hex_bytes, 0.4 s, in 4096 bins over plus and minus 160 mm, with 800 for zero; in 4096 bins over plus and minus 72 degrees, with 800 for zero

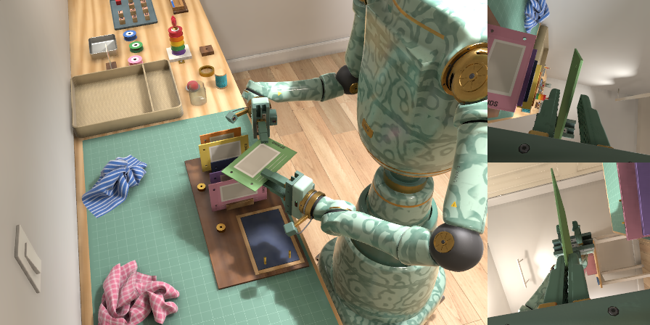R 8 925 1025, 8 1 -100, -1 100 0, 2. L 10 925 888, -77 -1 64, 1 -100 -1, 24. Base. Camera 1125, -4 70 71, 100 5 0

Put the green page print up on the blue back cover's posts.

800800800800800800FFF80180080F800800800FFC800800800
